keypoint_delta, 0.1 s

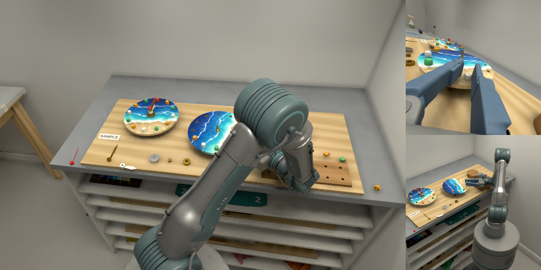R 100 700 696, -62 4 79, 79 0 62, 21. Base. Camera 789, -4 71 71, 100 5 0

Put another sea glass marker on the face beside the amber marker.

R504483503498504497497500499
